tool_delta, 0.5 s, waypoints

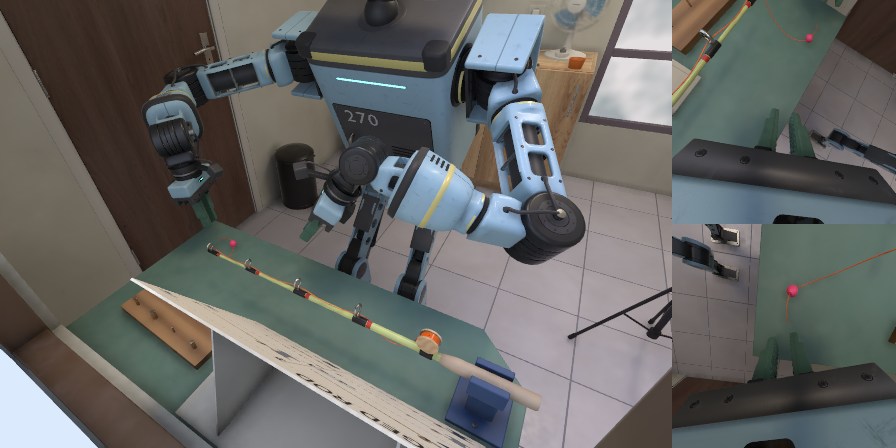R -335 503 690, 12 99 -6, -18 -4 -98, 18. L -83 464 576, -55 83 12, 22 1 98, 16. Base. Camera 562, -3 61 79, 100 5 0

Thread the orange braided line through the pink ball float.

R500483479491523532500 L500500500 B500500500
